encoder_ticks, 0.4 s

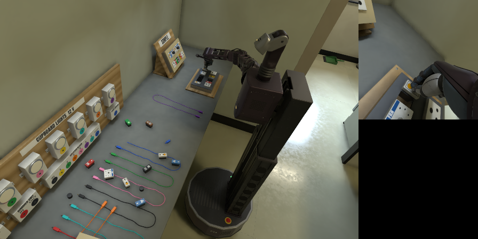R joints 25 74 -37 56 46 -66 87, 346 -681 73, 1 1 -100, -13 -99 -2, 0, tips 13 37 104, 20 42 105, 6 43 104, -9 34 54, -18 33 48. Torso joints 742. Base. Camera 272 942 1026, 10 -71 -70, -97 -23 10
2334,2894,1621,2683,2576,1301,3035,0,13,37,104,20,42,105,6,43,104,-9,34,54,-18,33,48,742,0,0,2048

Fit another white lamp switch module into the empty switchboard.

2347,2855,1616,2623,2560,1328,3012,0,14,48,100,18,35,102,5,39,102,-9,34,51,-18,33,46,741,0,0,2048
